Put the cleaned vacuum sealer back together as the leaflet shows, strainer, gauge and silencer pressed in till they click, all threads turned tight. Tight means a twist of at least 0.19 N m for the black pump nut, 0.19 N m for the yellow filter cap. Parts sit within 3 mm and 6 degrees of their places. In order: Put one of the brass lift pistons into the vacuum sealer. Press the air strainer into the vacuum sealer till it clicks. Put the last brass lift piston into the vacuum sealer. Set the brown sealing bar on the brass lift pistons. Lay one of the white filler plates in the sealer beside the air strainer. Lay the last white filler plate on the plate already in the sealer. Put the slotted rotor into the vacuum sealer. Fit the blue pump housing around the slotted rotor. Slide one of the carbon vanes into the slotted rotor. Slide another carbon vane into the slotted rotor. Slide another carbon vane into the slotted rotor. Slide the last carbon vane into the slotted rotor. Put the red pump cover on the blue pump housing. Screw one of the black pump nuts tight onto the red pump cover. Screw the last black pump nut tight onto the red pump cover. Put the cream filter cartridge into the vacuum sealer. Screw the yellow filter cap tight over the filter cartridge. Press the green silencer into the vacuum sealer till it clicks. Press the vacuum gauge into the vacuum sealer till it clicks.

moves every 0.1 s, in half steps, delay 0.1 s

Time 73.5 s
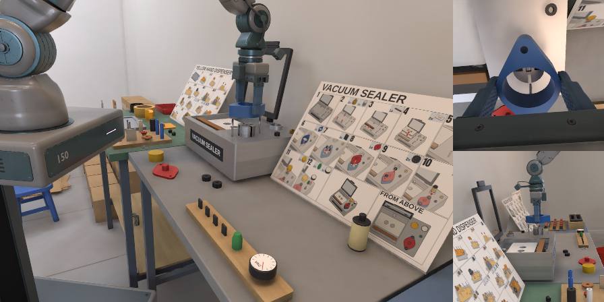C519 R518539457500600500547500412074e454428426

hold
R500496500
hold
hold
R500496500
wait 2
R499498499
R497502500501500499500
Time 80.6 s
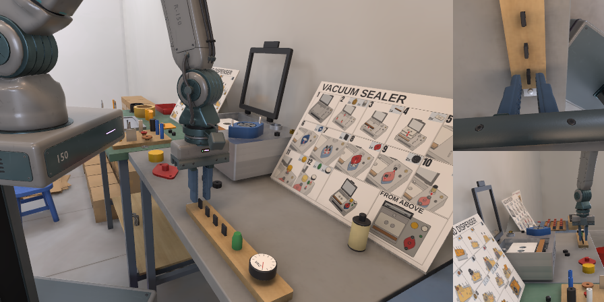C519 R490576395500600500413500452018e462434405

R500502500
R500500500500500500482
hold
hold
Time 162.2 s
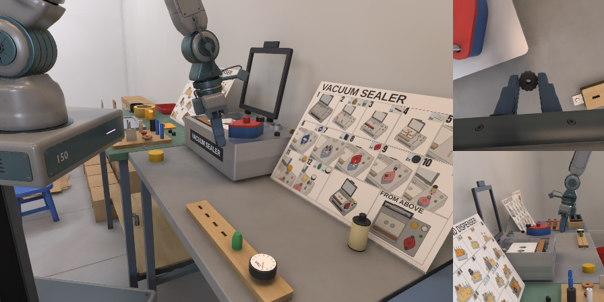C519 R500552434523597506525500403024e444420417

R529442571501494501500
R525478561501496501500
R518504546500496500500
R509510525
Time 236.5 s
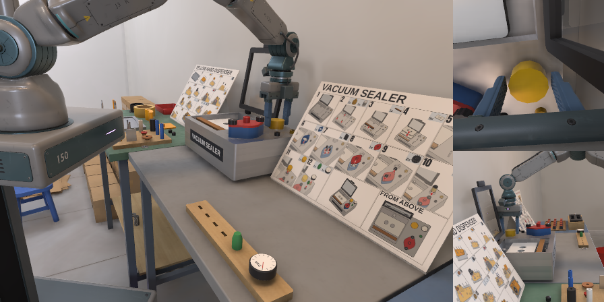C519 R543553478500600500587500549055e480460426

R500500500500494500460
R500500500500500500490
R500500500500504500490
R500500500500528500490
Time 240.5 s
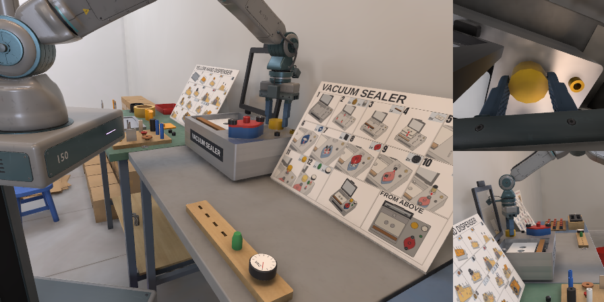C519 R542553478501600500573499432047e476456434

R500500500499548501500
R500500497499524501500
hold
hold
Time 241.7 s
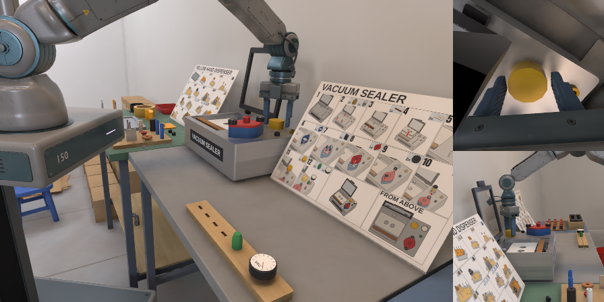C519 R542553478501600500594499466057e477457433

R500500500501390501500
R499500501500402500500
R499500501500428500500
R500498500501454499460
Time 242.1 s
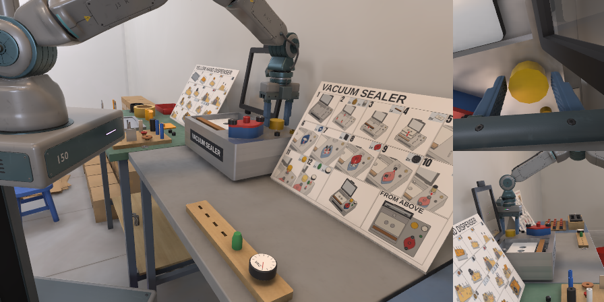C519 R542553478500600500591500541057e479460427

R501500499501476499460
R500500500500492500460
R500500500500500500490
R500500500500506500490
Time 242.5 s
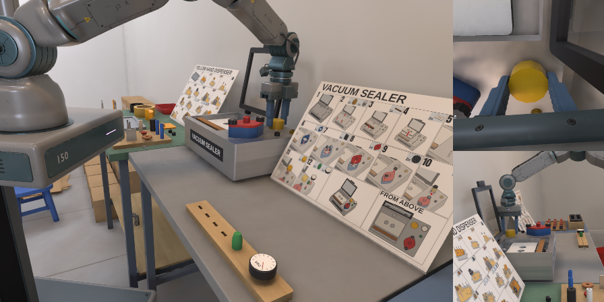C519 R543553478500600501584499554047e480461425

R500500500500530500490
R500500500500560500500
R500500500500588500500
R500500500499608501500
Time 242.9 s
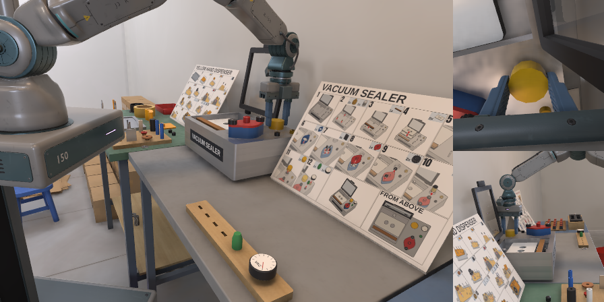C519 R542553478501600501596499527047e479460427

R500500500499618501500
R500500500499620501500
R501500499499612501500
R501500499499598501500
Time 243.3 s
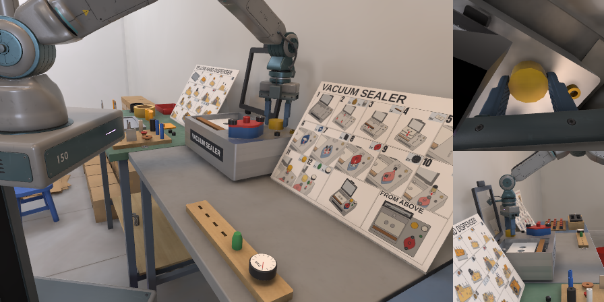C519 R542553478501600500584499446047e477457433

R501500499499572501500
R501500499499548501510
R501500499500524500500
hold
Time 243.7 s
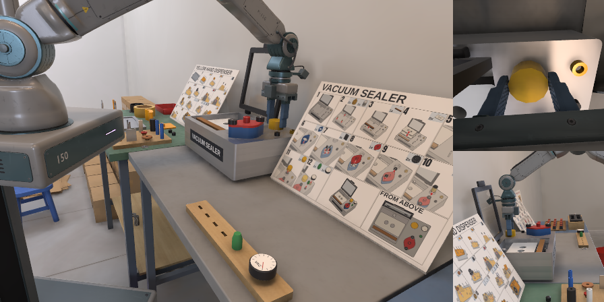C519 R542553478501600500550499413057e475455437

hold
R500500500499494501500
R500500500499470501500e508506488
R500500500500440500500
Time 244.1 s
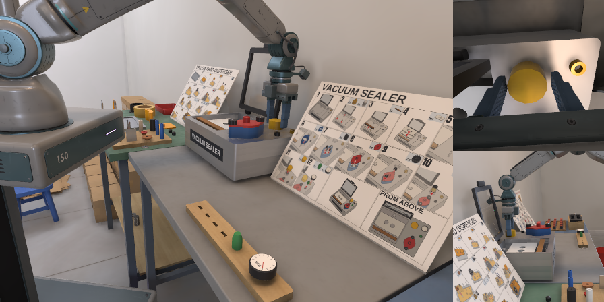C519 R543553478501600499552499415057e475456437

R499500499501412499500
R499500501500392500500
R500500500500382500500
R500500500501380501500
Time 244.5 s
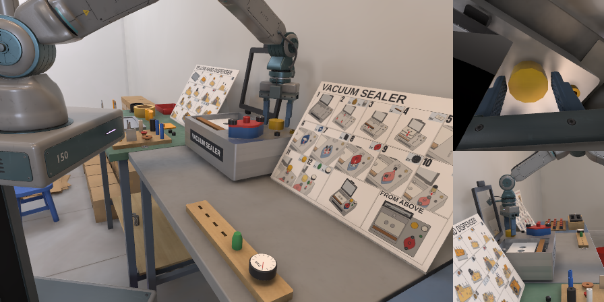C519 R542553478501600500594499466057e477457432

R499500499501388501500
R500500500501402499500
R500500500501428499500
R500498500500454500460
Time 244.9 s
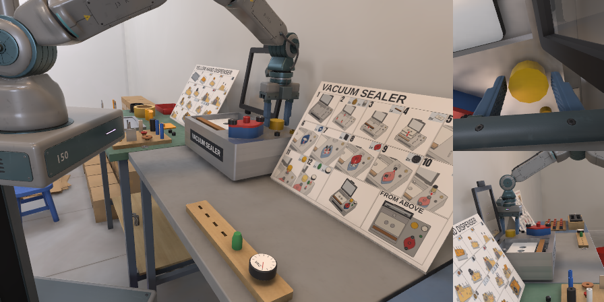C519 R542553478501600501591499541057e479460427

R500500500500478500460
R500500500500492500460
R500500500500500500490
R500500500500506500490
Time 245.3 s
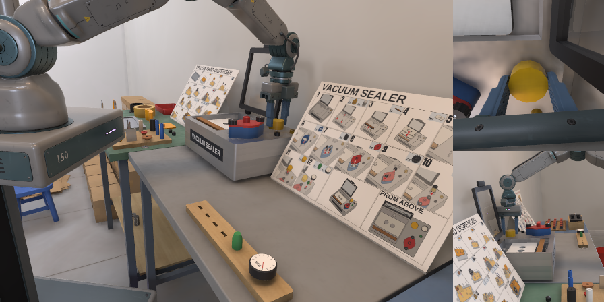C519 R543553478500600501584499554047e480461426

R500500500500530500490
R500500500500560500500
R500500500500588500500
R500502500500608500500
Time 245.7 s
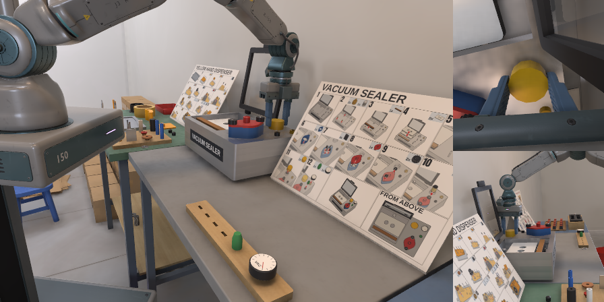C519 R542553478501600501596499527047e479460427

R500502500499618501500e489490524
R500502500499620501500
R500500500499612501500
R501500499499598501500
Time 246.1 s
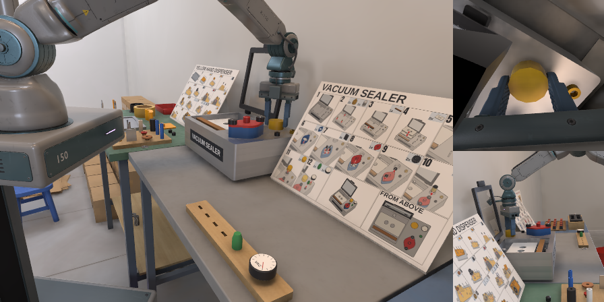C519 R542553478501600500584499446047e477457432

R501500499499572501500
R501500499499548501510
R501500499500524500500
hold
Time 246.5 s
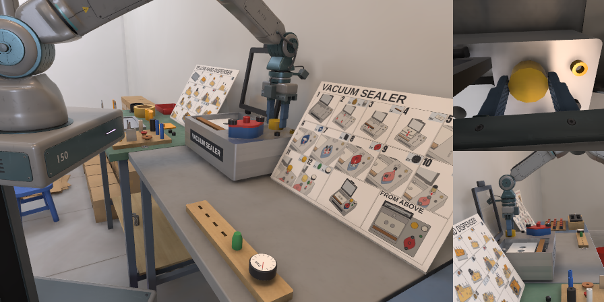C519 R542553478501600500550499413057e475456436

hold
R500500500499494501500
R500500500499470501500
R500500500500440500500
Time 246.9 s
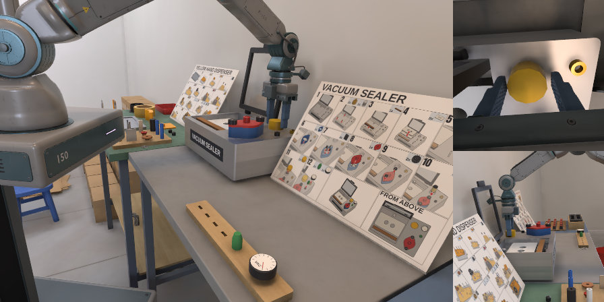C519 R543553478501600499552499415057e475456436

R499500499501412499500
R500500500501392499500
R500500500500382500500
R500500500500380500500
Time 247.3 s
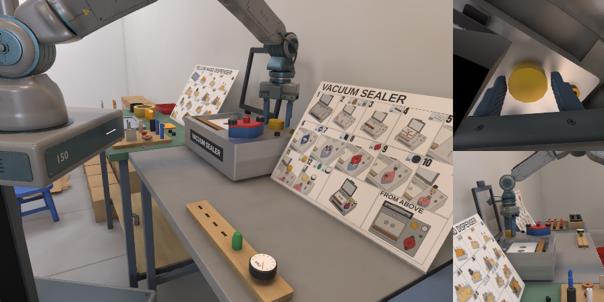C519 R543553478501600500594499466057e477457432

R499500501501388501500
R500500500500402500500
R500500500500428500500
R500500500500454500460e506510483
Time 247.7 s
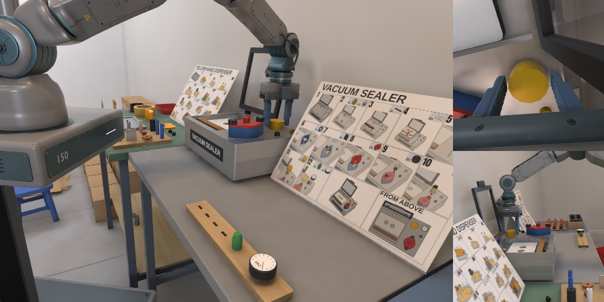C519 R543554478501600500591499541057e479460427

R500500500500478500460
R501500499500492500460
R499500499500498500490
R500500500500504500490
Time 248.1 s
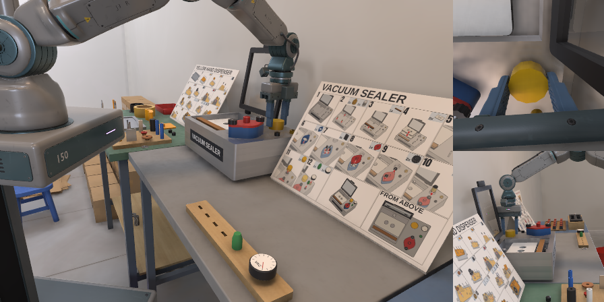C519 R542553478500600500584500554047e480461425

R500500500500526500490
R500500500500550500500
R500500500500574500500
R499500499500590500500
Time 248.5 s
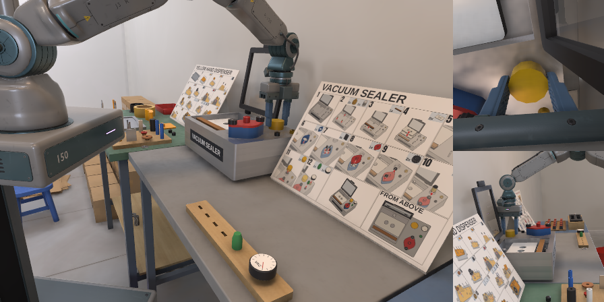C519 R542553478500600501595499532047e480460426

R500500497500598500500
R500500497500598500500
R500500497499592501500
R501500499499582501500
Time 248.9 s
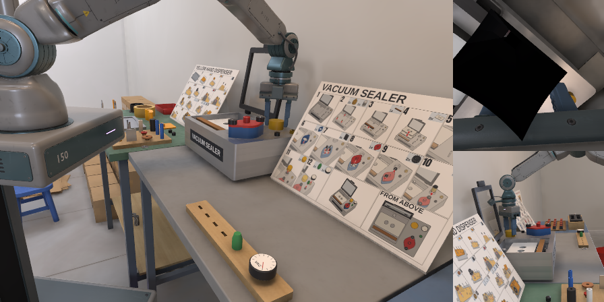C519 R542553478501600501593499463047e477457431

R501500499499560501500
R501500499499540501500
R501500499500520500500
hold
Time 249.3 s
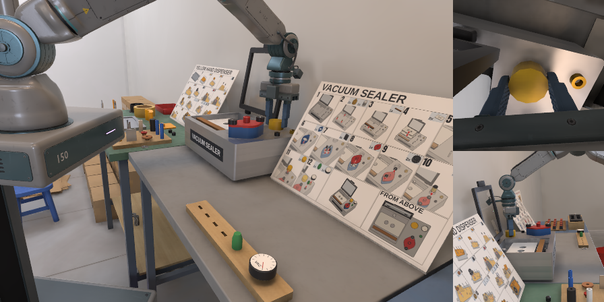C519 R542553478501600500572499431047e476456434

hold
R500500497499512501500
R500500497499520501500
R500500497499520501500
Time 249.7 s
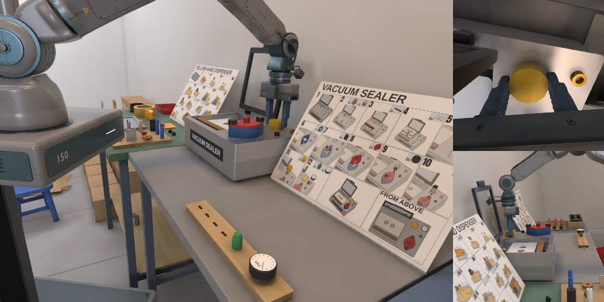C519 R542553478501600500568499426047e476456435

R500500497499516501500
R500500497499510501500
hold
hold
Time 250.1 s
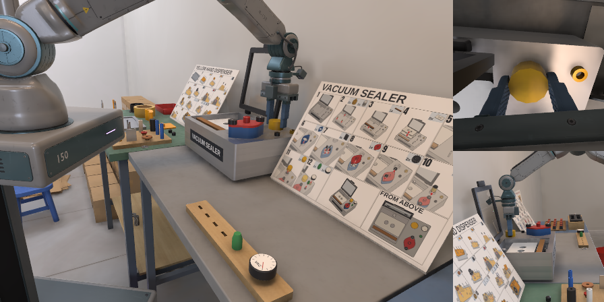C519 R542553478501600500561500421047e475456436

R500500497499502501510
hold
hold
hold
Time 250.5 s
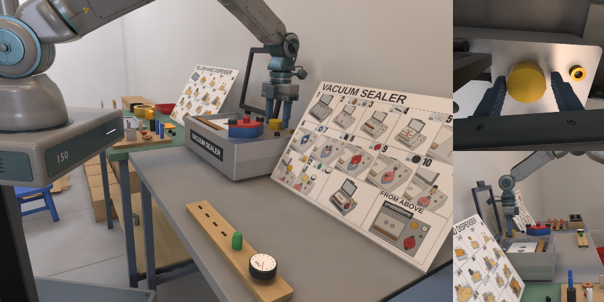C519 R543553477500600499560499420057e476456436

hold
hold
R501478499
R500456494
R494440476500502500500
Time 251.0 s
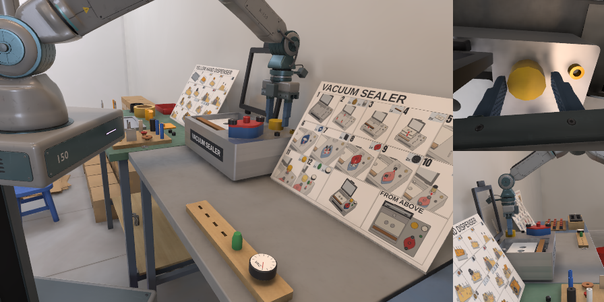C519 R543551477500600499560499420057e475456436

R485442451500504500500
R478456420500506500500
R470476395500508500500e469442431
R466494382500510500500
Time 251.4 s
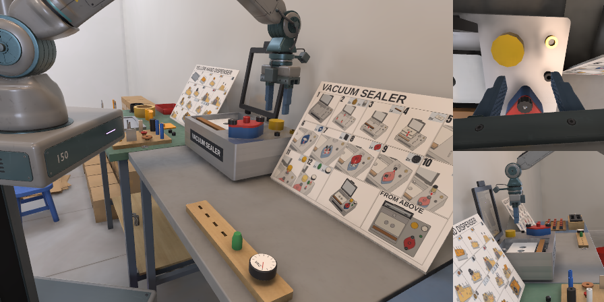C519 R539540465500600499558499418057e470445429

R466504379500510500490
R465514381500510500500
R465518381500510500489
R465522381500510500500
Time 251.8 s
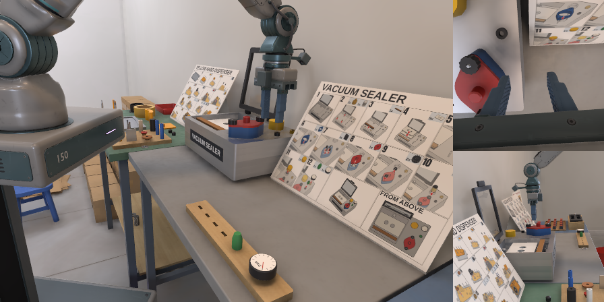C519 R532542440501600499551499414037e464436415

R466526382500508500495
R468530384499508501500
R468530384499510501500
R469532385500510500500
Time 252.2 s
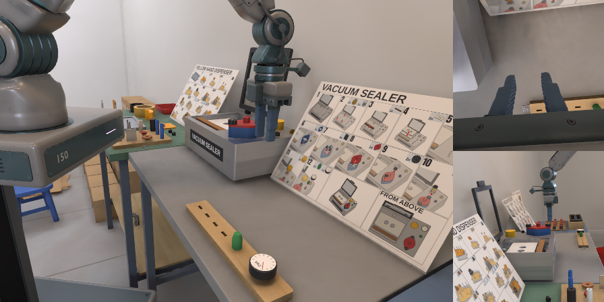C519 R524548415501600499546499411032e459432403

R467534387500508500500
R466538385500508500500
R467540387500510500500
R467542387500510500500
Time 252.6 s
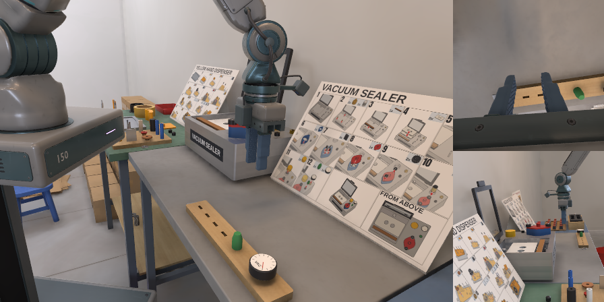C519 R517555390501600499540499408032e457432392

R469544391500508500500
R472542401500508500500
R477540415500508500500
R482534435
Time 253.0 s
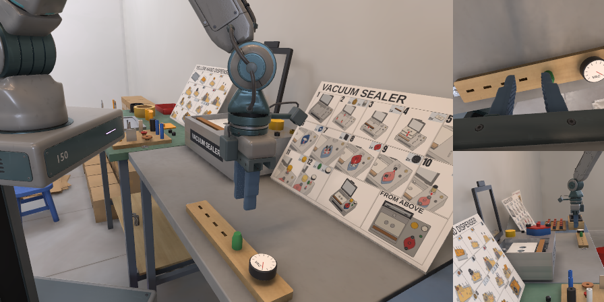C519 R511564368501600500534500406032e456437379

R485528454
R493516477499502501500
hold
hold
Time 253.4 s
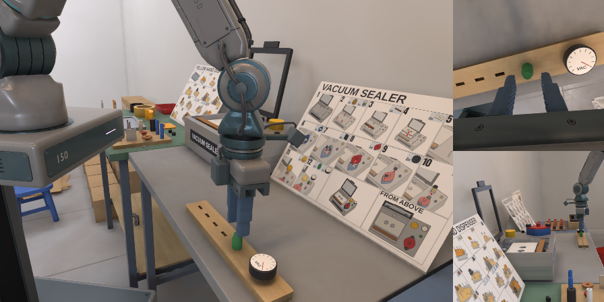C519 R508569360500600500532500405032e456441373

hold
R500516500500500497500
R500530500
R499536501
